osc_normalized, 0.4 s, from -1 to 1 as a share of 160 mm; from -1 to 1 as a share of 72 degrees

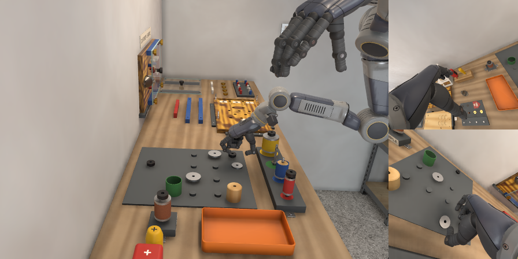R 421 -338 45, 0 0 -100, 94 -35 0, 29, tips 16 16 107, 16 77 108, 6 43 74, -10 40 66, -21 39 60. L 506 106 459, 0 0 -100, -100 0 0, 96, tips 15 12 123, 21 -106 124, 4 -106 125, -13 -107 122, -28 -104 102. Base. Camera 821 569 574, -24 -88 -41, -97 24 4

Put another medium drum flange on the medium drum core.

[-0.001, 0.009, -0.242, 0.000, 0.000, 0.000, 0.38, 0.000, 0.000, 0.000, 0.000, 0.000, 0.000, 0.000, 0.000, 0.000, 0.000, 0.000, 0.000, 0.000, 0.000, 0.000, 0.000, 0.000, 0.000, 0.000, 0.000, 0.000, -1.00, 0.000, 0.000, 0.000, 0.000, 0.000, 0.000, 0.000, 0.000, 0.000, 0.000, 0.000, 0.000, 0.000, 0.000, 0.000, 0.000, 0.000, 0.000]
